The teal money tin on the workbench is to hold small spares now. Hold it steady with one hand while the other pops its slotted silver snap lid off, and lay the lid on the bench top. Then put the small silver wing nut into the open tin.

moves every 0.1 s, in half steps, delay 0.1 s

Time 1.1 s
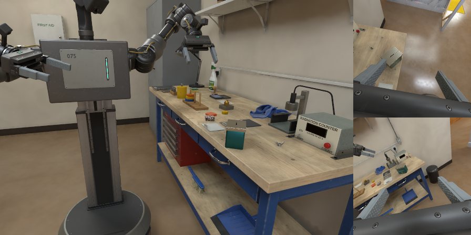C518 R409518409596529501496516401110e296537399 L523513472520572433404502474110e502453581

hold
L509508496503504501500e519510494
L522520490507510501500e550528485
L540538481513518501500e573534468
L553552472518526501500
L561562469522530499500
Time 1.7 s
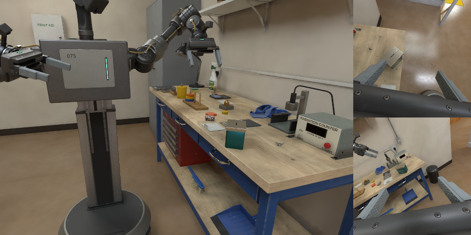C518 R409518409596529501496516401110e296537399 L528518470514576436402503482110e510457578

L563568468522530499500
L563572468522530499500
L563578468520528500500
L563582468520526500500
L561586469517524499500
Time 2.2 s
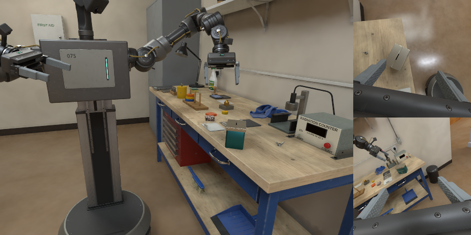C518 R409518409596529501496516401110e296537399 L544536462498586450400503509110e528462559

L557586471517524499500
L553584472515522500500
L545572478513516499500
L534556483508512499500
L521532489504508498500
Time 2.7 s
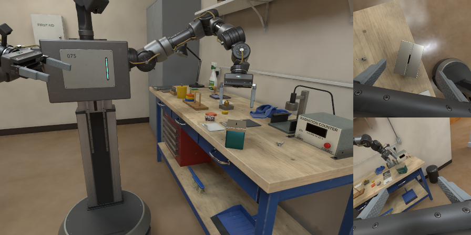C518 R410518409596529501496516401110e296537399 L558557455489592463404500528110e538468537

hold
hold
L498498501
hold
L499504498500498500488
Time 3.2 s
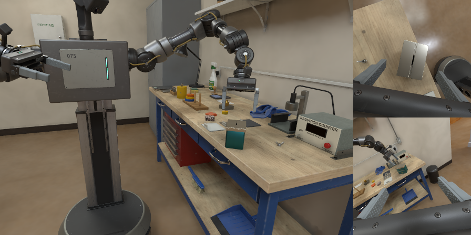C518 R409518409596529501496516401110e296537399 L559559454489593464405500530110e540469532

L496518491502498499500
L493534484
L491546480504500498500
L492546482
L493540484
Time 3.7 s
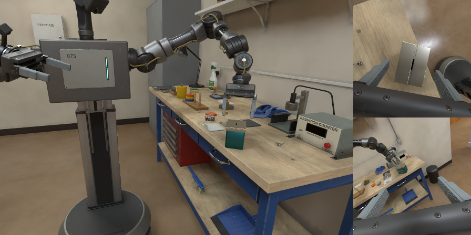C518 R409518409596529501496516401110e296537399 L558567451490594466404500530098e541471528

L495532489
L496528491500500500500
L497524493
L498514495
hold
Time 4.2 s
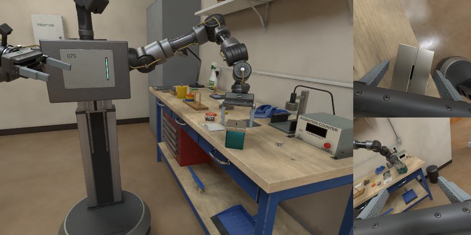C518 R409518409596529501496516401110e296537399 L557574448490594467404500530098e543475523

hold
hold
L500500500
L502500499500500500466
hold
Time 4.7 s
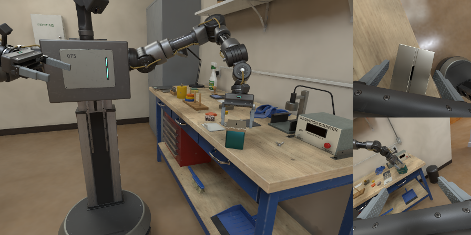C518 R409518409596529501496516401110e296537399 L557574448490594466404500529098e543476522

L500500500
hold
hold
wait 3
R524512505498492501482 L493480499
R550526511495482502500 L484460498
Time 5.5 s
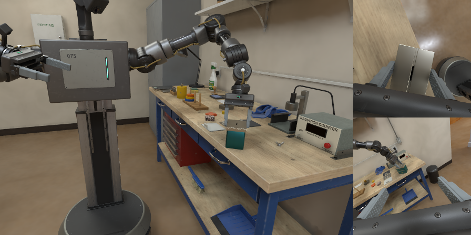C518 R409518409596529501496516401110e296537399 L557574448490594466404500529074e543476522

R580542518493474503500 L470444491500502500500
R593552518493468503500 L455446491500508500500
R603558521491466504500 L431456487500516500500
R603560521490466502500 L410474485498524501500
R601562521490468502500 L398488481499528503500
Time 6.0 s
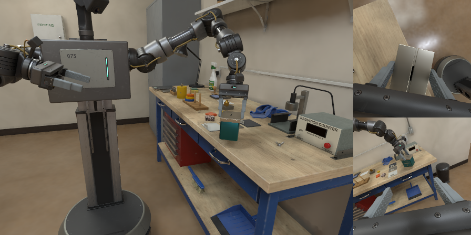C518 R429529412592532521518511402092e316544396 L548564446488594467406500534074e539468524

R598564520493470503500 L396492482498528501500
R597564521493470503500 L396494482500528500500
R595566522490470502500 L394494483500530500500
R595570522490472502500 L394494481499530503500
R594572520493474503500 L395494480499530503500
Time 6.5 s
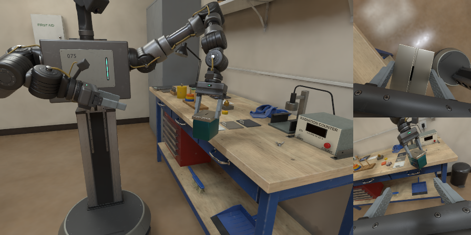C518 R454545418583536543544505411092e342547396 L522562441481594471417501556074e536463516

R593572523493476503500 L398492481499528503500
R588568521493478503500 L406494484500526500500e480488450
R570558515495482502500 L423494488498522501500e490500463
R550542511495486502500 L444496492498516501500e495504474
R527522506 L472494495
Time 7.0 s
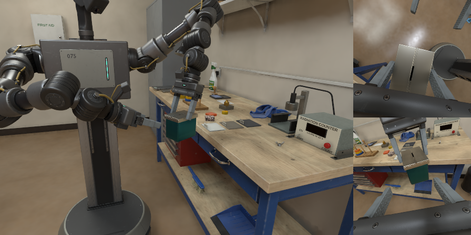C518 R476562423571541557563501422092e367542401 L498562437474593476432500574074e532460504

hold
L498496501500500500500
R497500499
hold
R500500500
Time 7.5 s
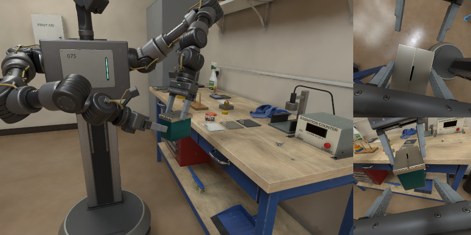C518 R479565424569542559565500424092e372540402 L494561437473593476435500576074e531460503

R508504508500500500497
R521512519
R536522532
R544526540500500500497
R547528543
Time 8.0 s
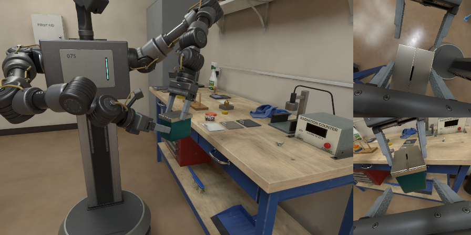C518 R483567427569542559565500424089e376541404 L495561436473593476435500576074e531460503

R546528541499500498497
R542526536
R535522531500500500497
R526514524
R512506512500500500497
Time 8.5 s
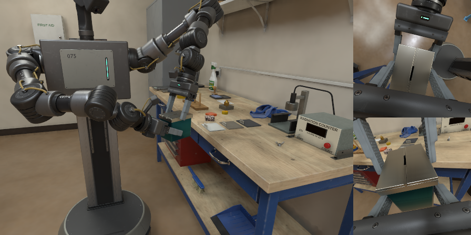C518 R494574437569542559565500424080e386543412 L495561436473593476435500576074e531460503

hold
R497500499500500500497
hold
R500498500500500500497
hold
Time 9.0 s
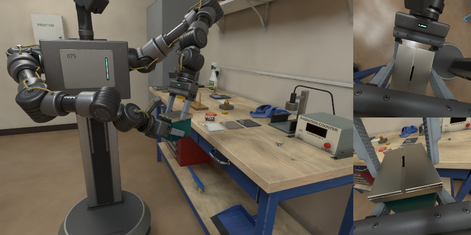C518 R496575438569542559565500424074e387543413 L495561436473593476435500576074e531460503

R498498501500500500497
hold
R498500501500500500490
R498500501500500500490
R499500503500500500490 L500494500
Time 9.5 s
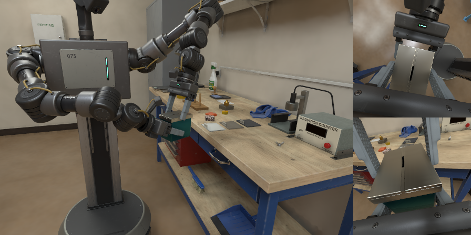C518 R496575438569542559565500424070e387543413 L495561437472593476435500576074e531460503

L500488500
R498500501 L500480500
L498476501
L499476503
L499474503
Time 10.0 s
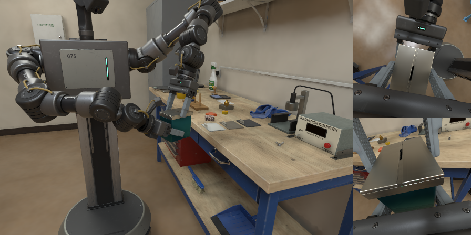C518 R496575438569542559565501424070e387543413 L495558436473593476435500576074e530458504

L500476500
L498486501
hold
hold
hold
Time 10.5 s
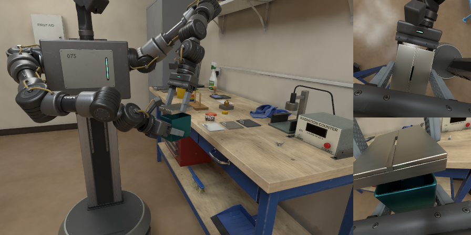C518 R496575438569542559565500424070e387543413 L495554437472593476435500576074e529456506

hold
hold
R498496501
hold
R498496501
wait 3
L518498507500492500500
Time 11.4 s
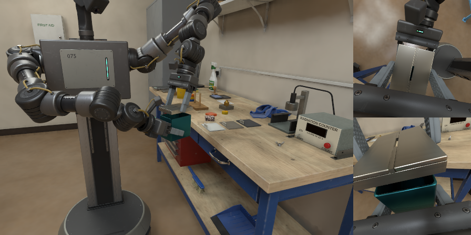C518 R496575438569542559565500424070e387543413 L495554437472593476435500576074e529456506

L539498514500482500500
L562500521500472500500
L577500526500466500500
L583500529500462500500
L583500531502460499500
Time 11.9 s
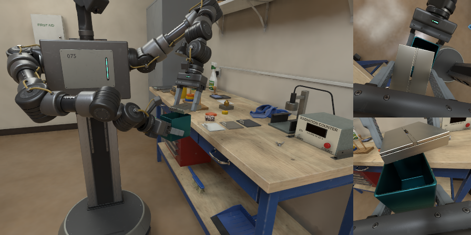C518 R496575438569542559565500424070e387543413 L506554440477593472423500564074e533459515

L585502530502460499500
L585504530502460499500
L585506530499460498500
L585510530501460497500
L585512530502462499500
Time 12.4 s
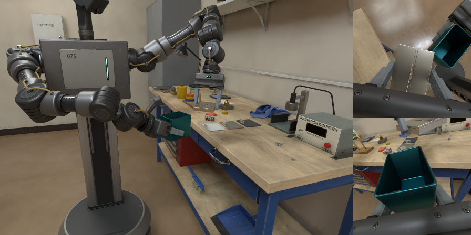C518 R496575438569542559565500424070e387543413 L527555448487593466406500534074e537465530

L585514530502460499500
L585518530500460500500
L585520530501460497500
L586524532501460497500
L584528533501460497500
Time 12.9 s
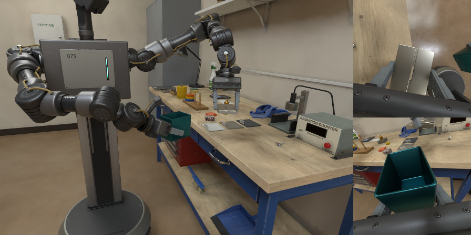C518 R496575438569542559565500424070e387543413 L549559456499593464400499500074e540472539

L584532533500462500500
L583536531500462500500
L586540532500460500500
L584544533501460497500
L584544533501460497500
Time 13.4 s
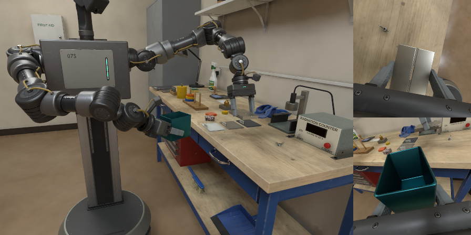C518 R496575438569542559565500424070e387543413 L571568464511594466406499466074e543480542

L582544532501462497500
L579550531500464500500
L568558527500468500500
L545566518499478498500
L521568508501488497500
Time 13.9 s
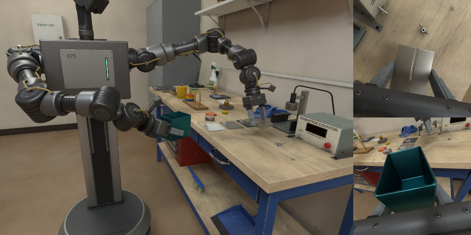C518 R496575438569542559565500424070e387543413 L591581472521594472421499438074e547490539

L505554502
L500536500
L497516499
hold
hold
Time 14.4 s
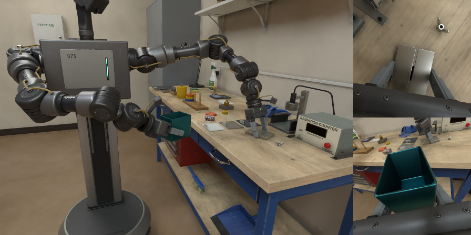C518 R496575438569542559565500424070e387543413 L594593473523594474425501434074e549497537

hold
L499498498500500500516
hold
hold
L498494501
L498476501
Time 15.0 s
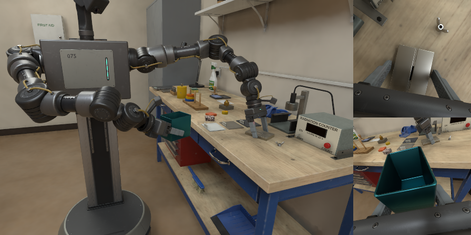C518 R496575438569542559565500424070e387543413 L594593473523594474425501434090e549497537

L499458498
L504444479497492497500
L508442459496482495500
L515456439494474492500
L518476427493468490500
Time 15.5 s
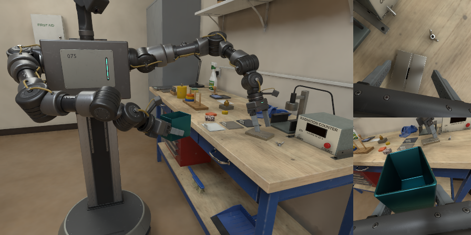C518 R496575438569542559565500424070e387543413 L595583469526593474428500430090e548492535

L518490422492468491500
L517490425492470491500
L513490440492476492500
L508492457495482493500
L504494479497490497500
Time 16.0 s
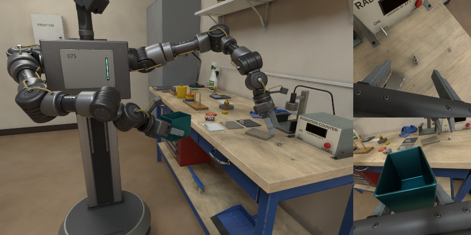C518 R496575438569542559565500424070e387543413 L599580451540589477449501414090e547487515

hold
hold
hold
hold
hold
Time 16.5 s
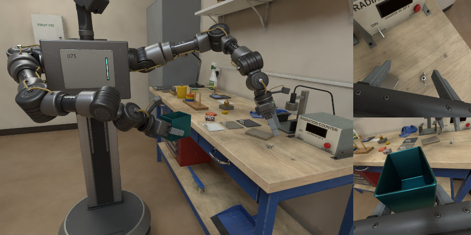C518 R496575438569542559565500424070e387543413 L600579448542588477452500412090e546487512

hold
L498498501
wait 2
L482506495500502500460
L465516485500504500460
L451524478500506500460
L449528474500506500460
L462532477500506500464
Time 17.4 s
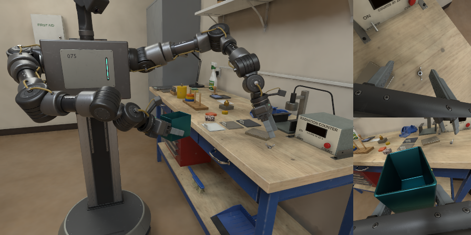C518 R496575438569542559565500424070e387543413 L594582446541588476450500413072e546487511

L479534481
L496530486500502500500
L507526491
L510522493
L508520494
